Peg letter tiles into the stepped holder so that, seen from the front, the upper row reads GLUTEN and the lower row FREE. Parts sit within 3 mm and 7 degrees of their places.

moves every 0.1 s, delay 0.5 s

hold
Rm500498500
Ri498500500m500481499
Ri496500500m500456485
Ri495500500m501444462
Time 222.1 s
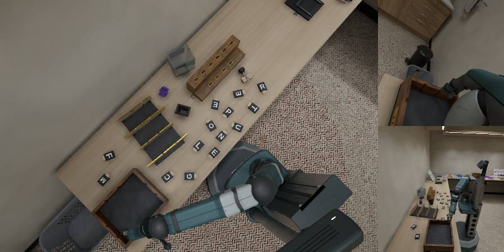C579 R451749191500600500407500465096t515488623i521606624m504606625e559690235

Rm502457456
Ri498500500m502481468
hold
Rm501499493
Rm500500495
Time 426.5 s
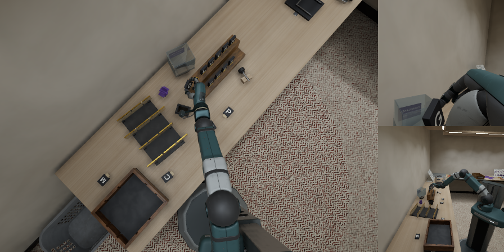C579 R499742347452566557543461581022t515522624i516572626m506545563e524666225

R506508507498503505500
R512514515496505509500
R518519521494507512500
R523524526492509515500t502510498
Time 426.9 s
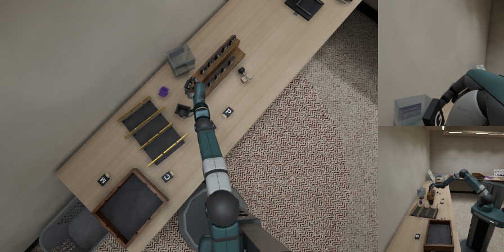C579 R499742347452566557543461581022t515522624i516572626m506545563e524666225

R525527529491510516500
R520527527492509513500
R513524523494507510500
R505518516497504506500
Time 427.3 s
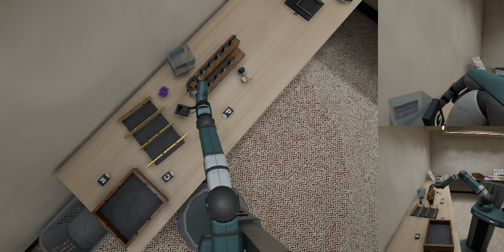C579 R504748353448564557553472580022t515522624i516572626m506545563e525673229

R499513511499501503500
R497509506
R498505503500500500500
R499502502
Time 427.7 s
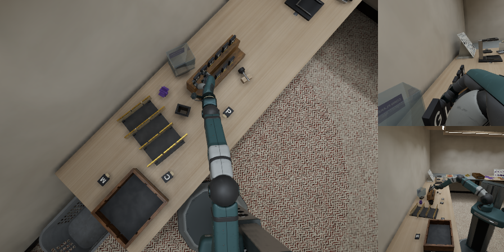C579 R511759365443560556566493574022t516522624i516572626m506545563e528688237

hold
hold
hold
hold
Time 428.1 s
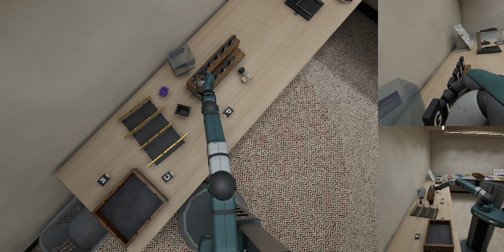C579 R510763368442559556567496574022t516522624i516572626m506545563e528695239

R500500499
R500501499
R500502499501500499500
R501504499
R501506500500500499500
R500507500
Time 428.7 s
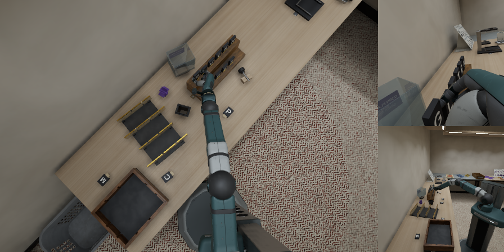C579 R510764368442559556567496574022t516522624i516572626m506545563e528695239

R500507500
R500508500
R500507500
R500505499
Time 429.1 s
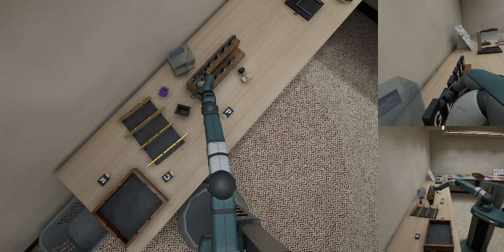C579 R510765368442559556567495574022t516522624i516572626m506545563e528696239

R500502499
R500501500
hold
Rt500511498i501489497
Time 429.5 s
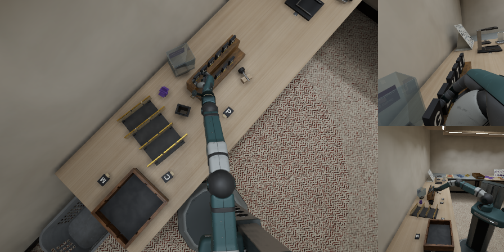C579 R510769368442560556567495574022t516522624i516572626m506545563e528698240

Rt500508498i501492498
R500500499t500503500i500497500
R500500499500500500500t500499500i500501500
R499500499t500497500i500503500
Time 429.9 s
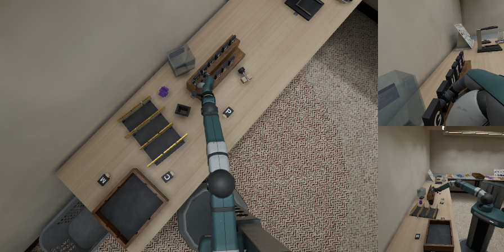C579 R510769368442560556567495574022t516521624i516572626m506545563e528699240

R499500499t500495500i500505500
R500499498t500495500i500506500m500499505
R501497497t500497500i500504500m500498507
R504492495i500501500m500498508
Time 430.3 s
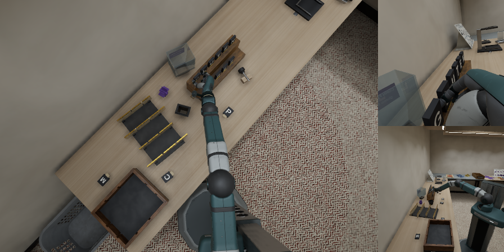C579 R510769368442559556567495574023t516521624i516573626m506545563e528699240

R507488491500501500500m500500506
R509482483
R508477473500501500500t499494500i499506500m500501502
R506473463t499485500i499515500
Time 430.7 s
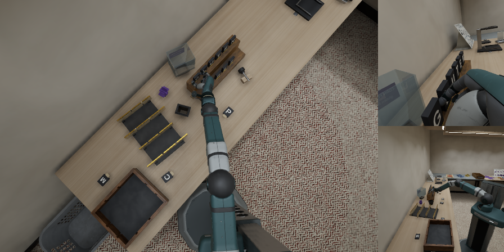C579 R510769367442560556567495574030t516516624i516579626m506544567e528697239

R503472454t500486500m500500501
R500472448
R498472445
R498475449
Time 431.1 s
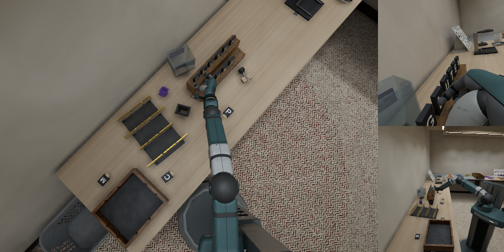C579 R514762360443559557568494573032t515515624i516579626m506544573e529684235

R498478456
R498484469
R497491480
R497496491
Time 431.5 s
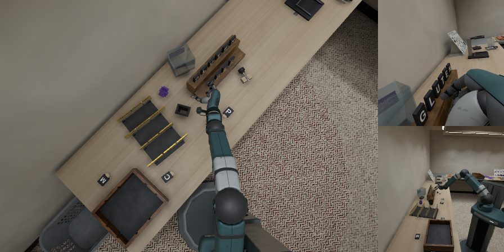C579 R515749338443559558568494573052t515501624i515593626m506544574e530662222

hold
R499500500
hold
hold
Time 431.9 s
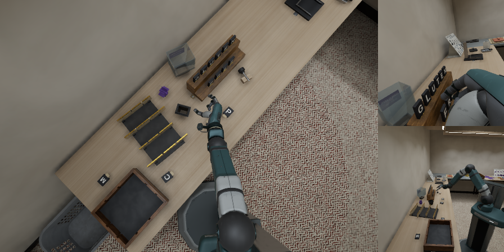C579 R515742324443559557568494573053t516501624i515593626m506544574e530651211

hold
hold
R500500500500500500500
hold
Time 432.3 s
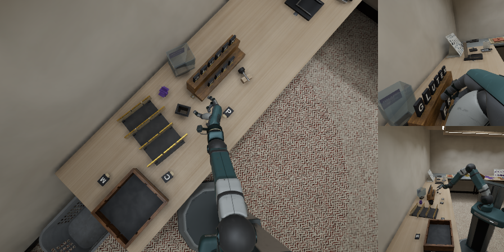C579 R515742323443559557568495573053t516501624i515593626m506544574e530651211

hold
hold
hold
hold
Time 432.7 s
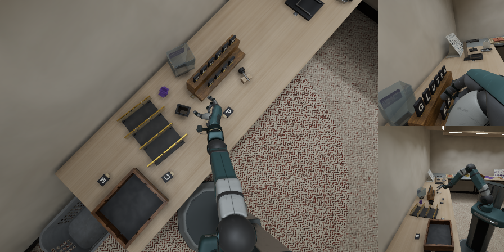C579 R515742323443559557568495573053t516501624i515593626m506544574e530651211

hold
hold
hold
hold
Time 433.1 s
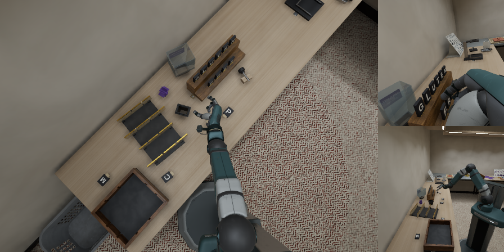C579 R515742323443559557568495573053t516501624i515593626m506544574e530651211

done
